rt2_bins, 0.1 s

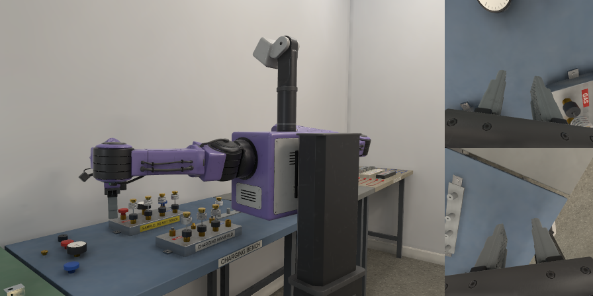R 377 -344 181, 0 0 -100, -73 -68 0, 38. L 439 425 113, 0 -1 -100, 94 -33 0, 38. Base. Camera -654 812 405, 79 -62 -6, -62 -79 0

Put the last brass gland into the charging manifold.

0 128 128 128 128 128 128 151 133 146 125 128 128 131 151 128 128 128
